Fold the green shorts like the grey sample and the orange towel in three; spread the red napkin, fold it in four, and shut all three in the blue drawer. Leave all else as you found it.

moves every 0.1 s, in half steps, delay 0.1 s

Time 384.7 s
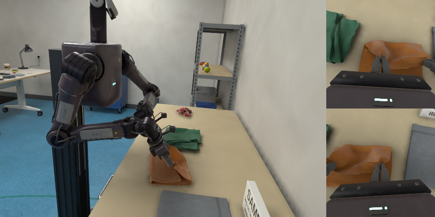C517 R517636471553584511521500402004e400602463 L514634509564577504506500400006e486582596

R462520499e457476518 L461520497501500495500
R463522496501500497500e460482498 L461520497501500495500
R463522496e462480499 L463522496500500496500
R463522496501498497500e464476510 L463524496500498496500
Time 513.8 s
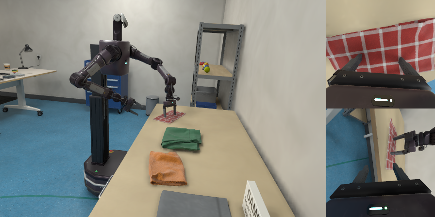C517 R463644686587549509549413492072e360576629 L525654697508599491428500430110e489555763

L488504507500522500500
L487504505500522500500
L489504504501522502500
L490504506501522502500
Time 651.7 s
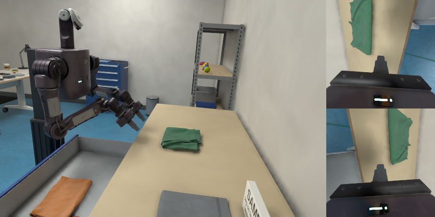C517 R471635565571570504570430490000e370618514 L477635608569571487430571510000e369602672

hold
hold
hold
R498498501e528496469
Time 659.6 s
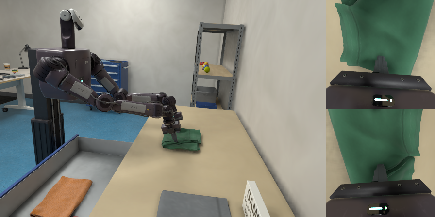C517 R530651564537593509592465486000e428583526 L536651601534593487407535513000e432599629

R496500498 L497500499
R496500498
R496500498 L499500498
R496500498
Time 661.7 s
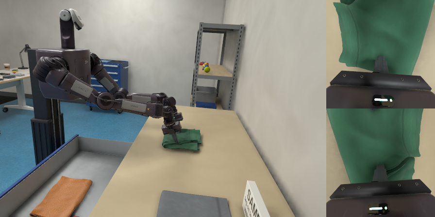C517 R531652564537592509592465486000e429581527 L536652601534593487407535514000e432599629

L498502497
hold
L499500498
hold
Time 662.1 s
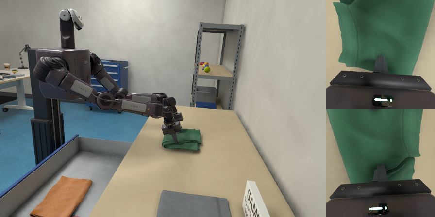C517 R531652564537592509592464486000e429581527 L536652601534593487407535513000e432599629

hold
R494504497
R491504496 L495500496
R489504493 L491500493
R485504490501498502500 L488502491
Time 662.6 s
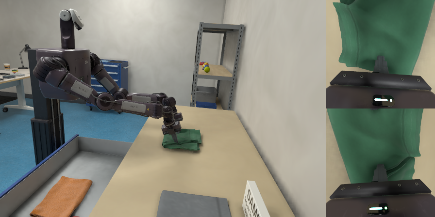C517 R531652564537592509592464486000e429582527 L536652601534593487407535513000e432599629

R480506489 L482502490
R475508485 L477502485
R470508481 L473502481
R462510476 L466504478
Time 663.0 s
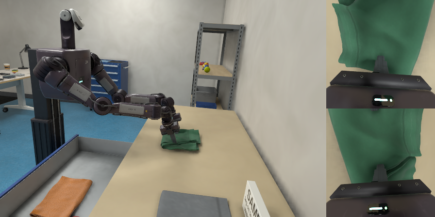C517 R528652562537592510592464487000e426587523 L533652599534593487408536513000e430601629

R459514473 L460508475
R455516471 L455508471
R451520468 L454510469501502502500
R451522468 L454512469
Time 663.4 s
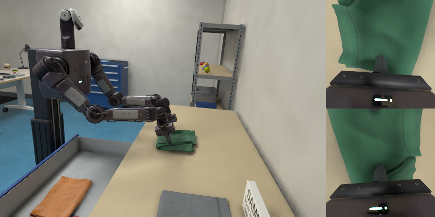C517 R520652557538592511592464487000e419596517 L525652594534593487408536513000e424606628

R451524468 L452514470
R450528467 L452516470
R451530468 L455516471
R452530470 L456516473
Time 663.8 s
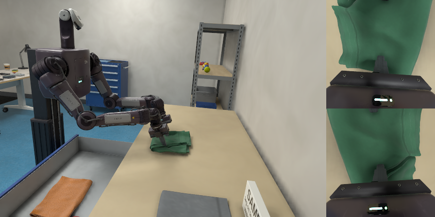C517 R512652552539592511592463487000e411603512 L516652588535593487408537514000e417610627

R455530471 L459516473
R455532471 L460516475
R452532470 L458516476
R452532470 L457516474
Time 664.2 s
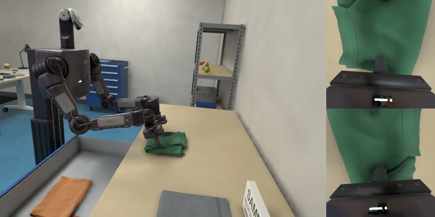C517 R504652547539591511592462487000e404608509 L508652584535593487408537514000e411613627

R452532470 L457518474
R452532470 L460518475
R453532472 L458518476
R453532472 L457518474
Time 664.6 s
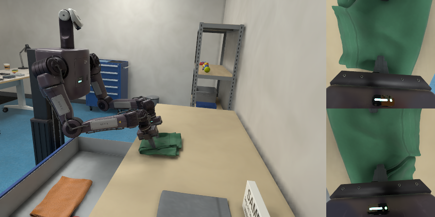C517 R496652542539591511592462487000e396612507 L500652579535593487408537514000e406614627

R451532468 L457518474
R448532468 L454518474
R446532467 L451518471
R445534465 L450518469
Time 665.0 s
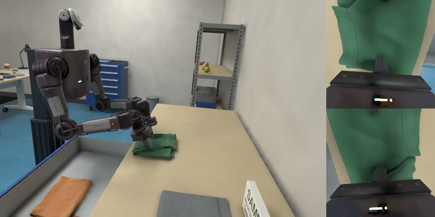C517 R488652537539591511592462486000e388615506 L492652574535593487408537514000e402616628

R443534466 L448518470
R443534466 L448518470
R446534467 L451520471
R448534468 L454520474
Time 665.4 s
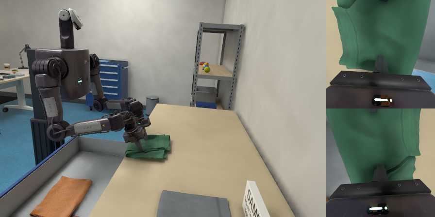C517 R479652532540591511591462487000e378617506 L482652568535593487408537514000e398617630

R452534470 L458520476
R458534476 L465518479
R465532479 L472518484
R468530482 L477516488
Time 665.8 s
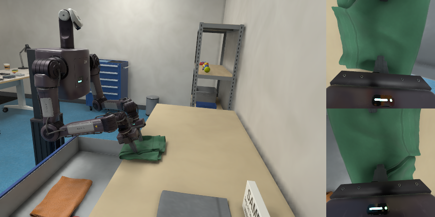C517 R472652527540591511591462487000e371618507 L475652564535593487408537514000e396617633

R473526486 L481514491
R477524488 L483514491
R482522490 L487512494
hold
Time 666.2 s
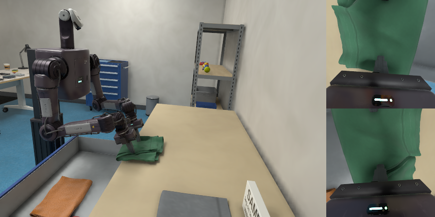C517 R468652525539592510592463487000e368618509 L473652562535593487408536514000e395617633

hold
hold
R490520494 L493512500
R488518495 L493510500
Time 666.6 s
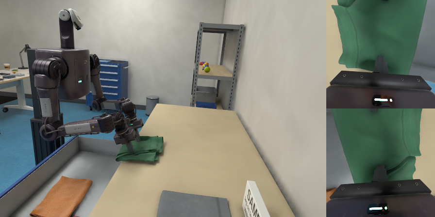C517 R468652525538592510592463487000e368619510 L472652562534593487408536514000e395617633

R488514495
R488514495
R491512496 L496508500
hold
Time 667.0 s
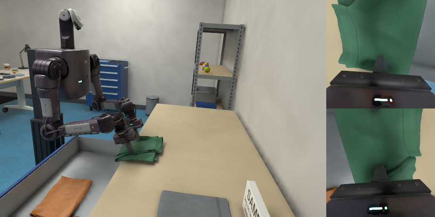C517 R467652525538592510592464487000e368619511 L472652562534593487408536514000e394617633

R492510498 L496508500
hold
hold
R494508497
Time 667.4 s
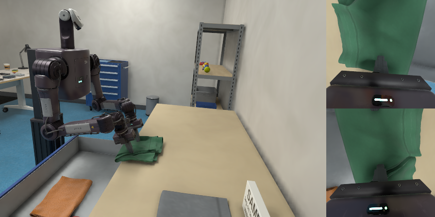C517 R467652525537592510592464487000e368619512 L472652562534593487408536514000e394617633

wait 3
R494508497
hold
hold
R491486501497502499510 L491486501501500497510
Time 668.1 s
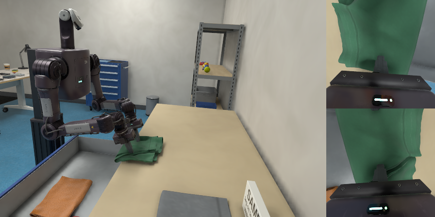C517 R467652525537592510592464487000e368619513 L472652562534593487408536514000e394617633

R488466500496502498508e492498558 L487466501500500493508
R487458501498500497500e487496565 L485460502498500489500
R483460503497502495516e484496535 L486464504497500488515
R484464500495502487500 L489472509496500481500
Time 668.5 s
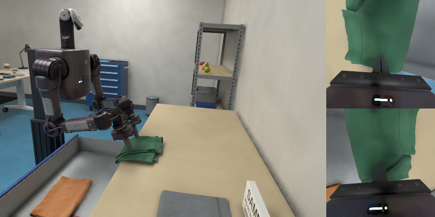C517 R464645525539592508592462486000e366618523 L470646562540591486410541514006e394617636

R486468499494500478523 L490478511493502476519
R483472498496500477500 L489484513491504473500
R477476497497500479532e450462332 L484486516491504473528
R479480501498500480500e462446344 L485490518494504478500
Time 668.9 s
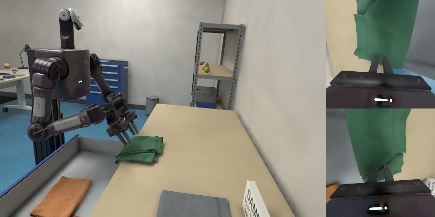C517 R461638524553585504585448487026e357617503 L467641565556581481420558513021e404609656

R480486502497500483500e479438369 L487494517495502484500
R483488498498500485500e494434387 L485496514495502484500e571420530
R484488500499498487511e509428397 L484496512495502484510e573422513
R484490500499498487500e525422404 L483498510495502487500e576424490
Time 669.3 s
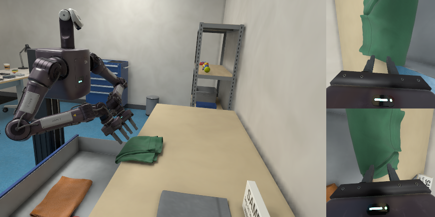C517 R457635525563578503578438489045e351604473 L465639568566572477429569511041e424588670

R483494498499500487500 L482498508496502489500e577428469
R483494498497502488500 L482498508497500488500e577432445
R483496494497502490500 L489500513497500488500e561450441
R489498493499502494500e515476482 L496502514500500493500e519492473
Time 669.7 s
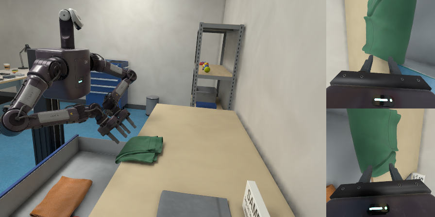C517 R454634524569572502572431490049e358588455 L462638570572564474436576509044e441571663

Le484530505
Le473542513
R498500504 Le469546514
Le465544516
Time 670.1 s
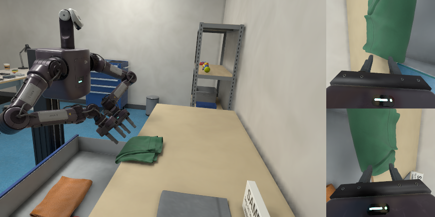C517 R453633524571571501570430490049e359585453 L462639571573563474437577510044e441574660

Le461546516
Le458546515
Le455544515
Le453542511
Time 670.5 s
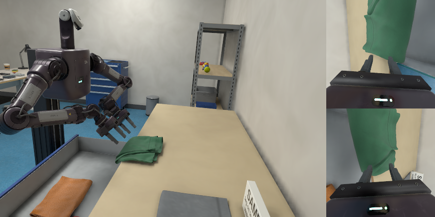C517 R453634524571571501570430490049e359585453 L462639571573563474437577510044e433584664

Le451540511
Le449538509
Le448538507
Le445538505
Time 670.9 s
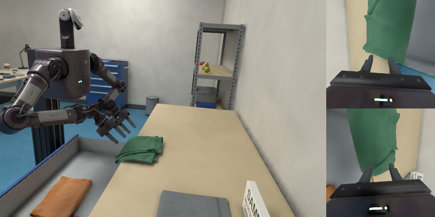C517 R453634524571571501570430490049e359585453 L462639571573563474437577510044e422592666

Le443534501
Le442532499
Le440532496
L497498499e438532493
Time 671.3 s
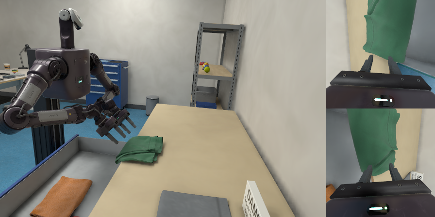C517 R453634524571571501570430490049e359585453 L462639571573563474437577510044e410600667

Le436530489
Le436528486
R495500503499500498511 L497498502499500498513e438522485
R486502504499500494500 L486500504499500494500e456512493
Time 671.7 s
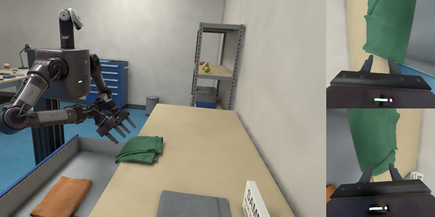C517 R453634524571571501570430490049e359585453 L462639571573563474437577510044e395607664

R476504503499500487500 L477502504497500488500
R472506500498500485500 L475502505498500485500
R468508498495502484522e474524520 L471502506498500485513
R455518499494502478500 L456508507496500481500
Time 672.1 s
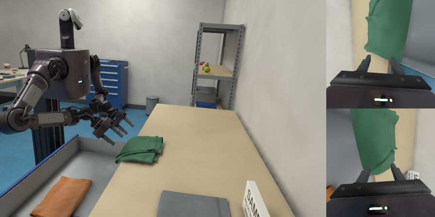C517 R448635524577564501564423491067e360586453 L457639572579556473444583509064e388608664

R443530498493502472511 L445516509496500477512
R450534497493502469500 L450522506496498474500
R463534496494502471504 L463524501496498474505
R478534494496502470500 L476526491497496476500e469516474
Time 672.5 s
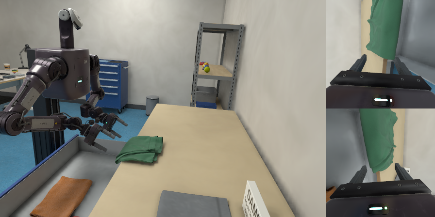C517 R437642523588547497546412494087e351590458 L447643573587540472460591506087e381608665

R491534496496502470505 L484528484500494477505e458522455
R494532497496500470500e483528533 L488530479500492477500e452524442
R499530498496500474506e479526535 L492530475498492478506e455520439
R513528499498500485500 L507528473e469516447
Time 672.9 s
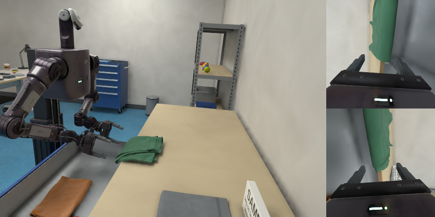C517 R435649522597525495525403497098e347596464 L444650569594523477477597504098e373612657

R528524500 L519524477e482510462
R522514501 L517514490
R507504500 L506504499500500500500
R498498501
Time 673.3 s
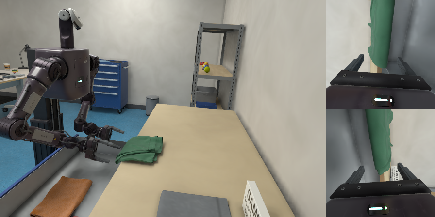C517 R439654522598521495521402497098e348600469 L447654565595520478480598503098e368614648

hold
hold
hold
R500500504 L499498503
L498498504
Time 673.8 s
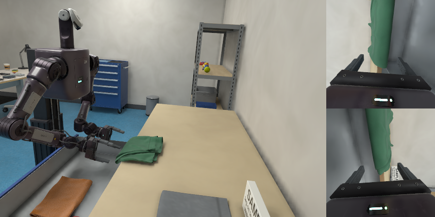C517 R439653522598521495521402497098e348600468 L447654565595520478480598503098e368614648

hold
R499498503
hold
hold
R516498507499500494503 L514498501499500494503
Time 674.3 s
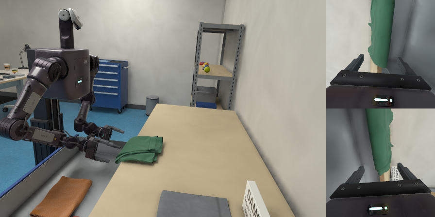C517 R439654522598521495521402497098e348600469 L447654565595520478480598503098e368614648

R535500512497498488506 L530498499498500489506
R546500510496498486500 L538500498497500488500
R545498506497500488500 L542498496497500488500
R551498500498500489500 L548498495499500491500
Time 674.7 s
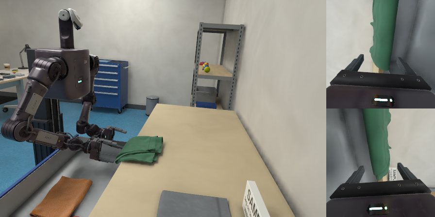C517 R446654524599514496514401499098e351603472 L452654565597513478487599502098e371615646

R555498495 L554496494499500494500
R552496493500500496500 L552496493
R538494494500500496493 L541496495499500498493
R518494499 L520494498
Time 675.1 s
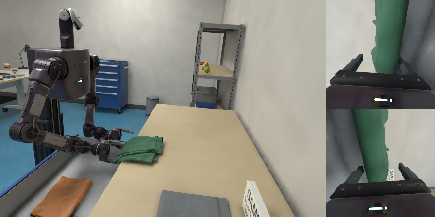C517 R458653523600508495508400499104e356606475 L464653563597508478492600501104e376617643

R503492501500500500486 L501492502499500498486
R494492501 L493492504
R491492501500500500482 L492492502500500500486
R488494503 L489494502
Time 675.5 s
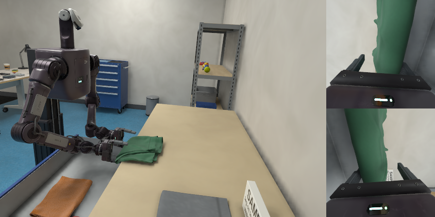C517 R460652523600507496507400499092e357606475 L466652563597507478493600501090e378617643

R486496504500500500496 L485496502500500500495
R486496504 L484496505
R486494504500500500489 L486494504500500500489
R490492503499500503500 L492494502501500502500
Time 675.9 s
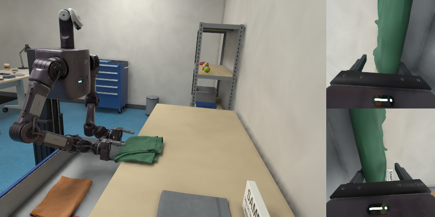C517 R458651523600507496507400499082e355606474 L464651563597507478493600501082e376616644

R497492502501500506489 L497492502501500506490
R498492501501500509500 L498490501501500509500
R498490501500500507500 L500488500501500506500
R498492501
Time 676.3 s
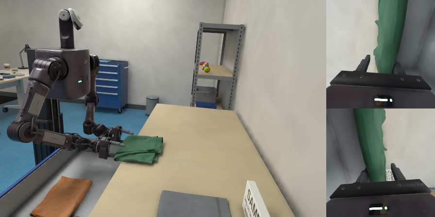C517 R457650523599512496511401499060e355604472 L463650563597512478488599501061e376616645

hold
hold
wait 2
R498502501501500502488 L498502501499500503487
R500504500502500503476 L498504501499500505475
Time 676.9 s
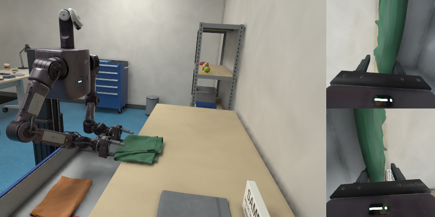C517 R457649523599513496513401499060e355604472 L463649563597513478487599502061e376616646

R500504500503500505500 L498504501501500506500
R500504500501500506464 L498506501501500506467
R498506501 L497506502
R498504501499500503480 L497504502499500503490
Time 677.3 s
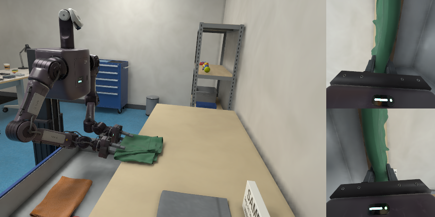C517 R457650523598517496517402497025e355603471 L463650563596517478483598502024e376616646

R498504501500500504500 L498504501500500504490
R498504501500500504494 L499504503500500504491
R498504501501500502493 L499504503501500502493
R498502501501500502495 L498502501501500502494
